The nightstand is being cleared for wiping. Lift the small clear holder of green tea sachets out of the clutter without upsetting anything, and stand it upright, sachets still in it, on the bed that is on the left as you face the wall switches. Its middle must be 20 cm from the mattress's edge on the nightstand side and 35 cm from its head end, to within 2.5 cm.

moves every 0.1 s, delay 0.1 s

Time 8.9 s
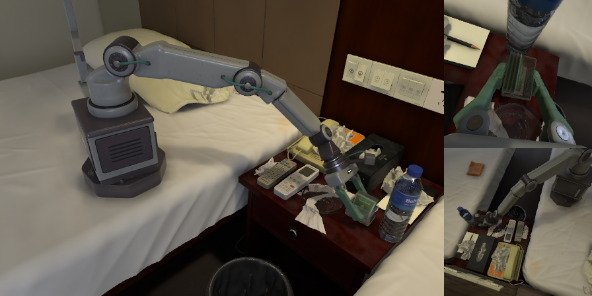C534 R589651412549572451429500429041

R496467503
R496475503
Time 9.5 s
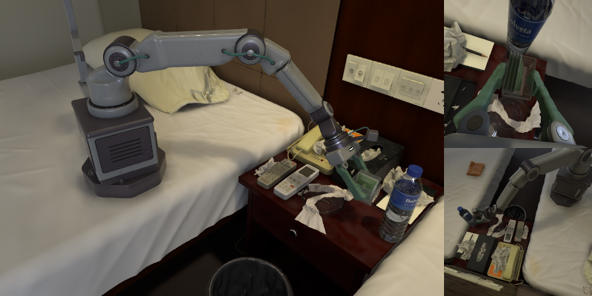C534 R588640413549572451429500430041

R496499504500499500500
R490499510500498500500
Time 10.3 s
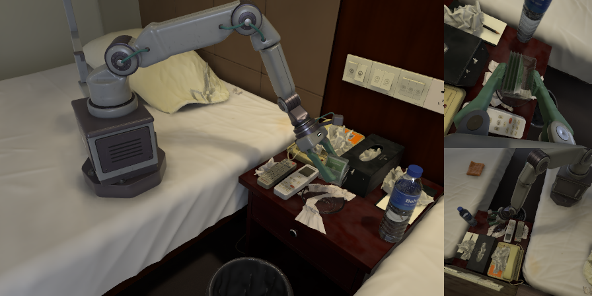C534 R568637433555572457439500421041

R464497537500492500500
R464497537500492500500
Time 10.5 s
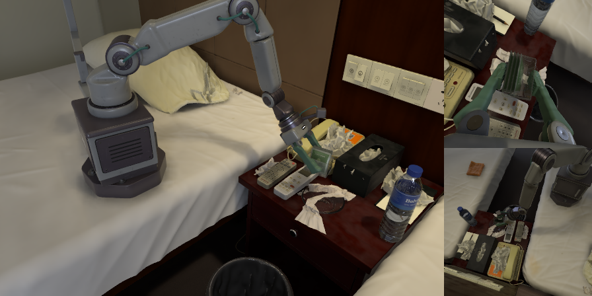C534 R560637441558571461444500417041

R463498537500491501500
R464498537500490501500
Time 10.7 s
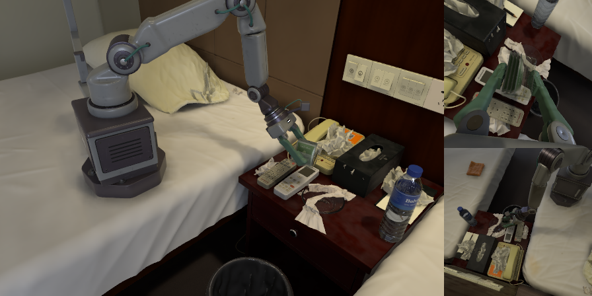C534 R552636449560572465450500413041

R464499538500490500500
R464499538500489500500
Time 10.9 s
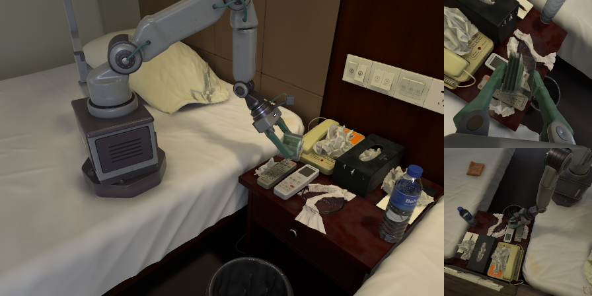C534 R544636458563572470457500410041

R463499538500488500500
R464500538500488500500
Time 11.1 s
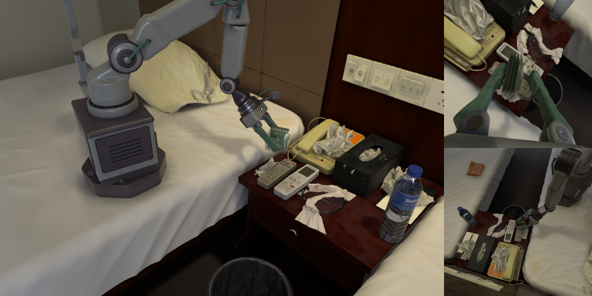C534 R536635466565572476465500406041

R464501538500487500500
R464501537500486500500
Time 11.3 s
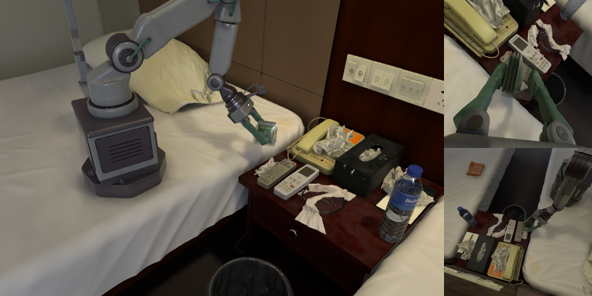C534 R528635475567572482475500403041

R463502538500485500500
R463503538500484500500
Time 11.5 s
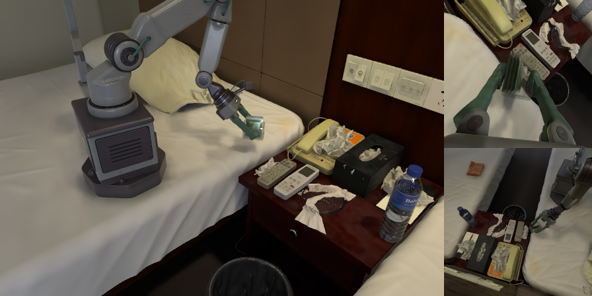C534 R520636483569572490486500401041

R464503538500484501500
R463503538500483501500
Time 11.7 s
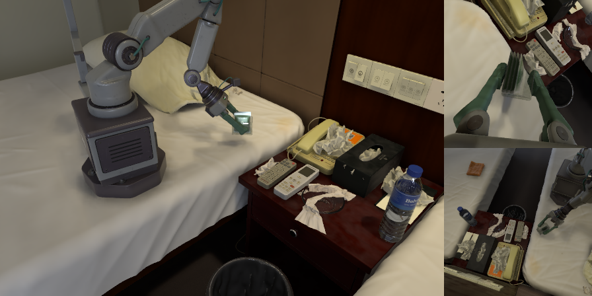C534 R512636491570572499498500400041

R463503538500482500500
R464504538500483500500
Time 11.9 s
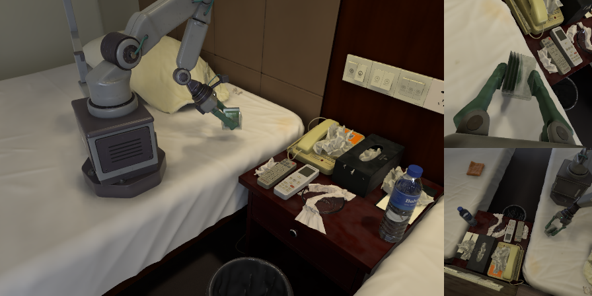C534 R504637500569572508511500401041

R467511534500484500500
R473518528500486500500
